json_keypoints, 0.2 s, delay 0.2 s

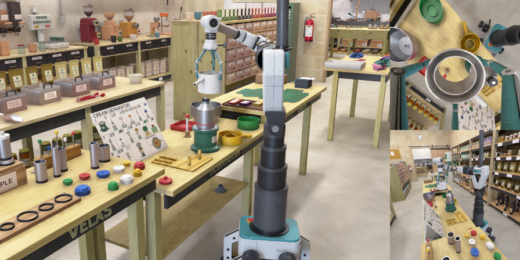R 342 -413 365, 0 -1 -100, 15 99 0, 132, tips 0 -72 199, 62 37 200, -62 36 200. Base. Camera 128 1944 773, 12 -95 -29, -99 -13 0
{"arm": {"points": [341.6, -412.2, 484.6, 331.1, -487.9, 365.0, 353.2, -337.9, 364.3], "thumb": [0.0, -72.2, 199.3], "index": [62.4, 36.9, 199.9], "middle": [-62.0, 36.4, 199.6]}, "base": [0.0, 0.0, 0.000]}

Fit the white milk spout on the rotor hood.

{"arm": {"points": [346.7, -302.9, 517.3, 339.3, -371.3, 397.5, 355.0, -235.2, 397.1], "thumb": [0.0, -54.6, 200.2], "index": [40.0, 23.0, 200.9], "middle": [-39.0, 21.3, 200.5]}, "base": [0.1, 0.1, 0.000]}
